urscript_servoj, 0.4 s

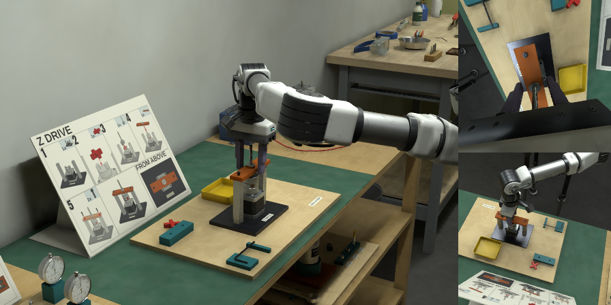R joints -46 102 92 98 79 86 -141, 764 -31 151, 1 -1 -100, 100 0 1, 48. Torso joints 636. Base. Camera 24 1317 761, 48 -81 -35, -86 -51 0
servoj([-0.8045, 1.7790, 1.6046, 1.7094, 1.3721, 1.4987, -2.4676])
rq_move(144)
set_torso([0.636])
set_base([0.000, 0.000, 0.0000])

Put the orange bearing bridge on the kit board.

servoj([-0.8047, 1.7728, 1.6005, 1.7091, 1.3764, 1.5033, -2.4683])
rq_move(236)
